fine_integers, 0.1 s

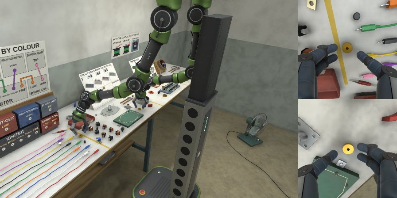R 406 -129 37, 0 0 -100, -79 -62 0, 38, tips 0 -28 145, 12 27 146, -12 27 146. L 495 422 44, 0 0 -100, 20 98 -1, 38, tips 0 28 145, 12 -27 147, -12 -27 146. Base. Camera -458 1239 914, 45 -78 -45, -84 -53 9
40638,-12916,3675,-28223,13778,13,3839,0,-2842,14539,1151,2726,14608,-1152,2690,14636,49506,42246,4352,-3127,-31231,80,3790,0,2777,14526,1151,-2741,14681,-1152,-2706,14643,0,0,0

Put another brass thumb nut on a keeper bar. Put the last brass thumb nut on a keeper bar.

40654,-12993,2120,-28232,13783,26,3858,0,-2795,14492,1151,2785,14600,-1151,2746,14628,49392,42349,2250,-1898,-31321,91,3857,0,2717,14504,1151,-2784,14647,-1151,-2750,14676,-2,15,0
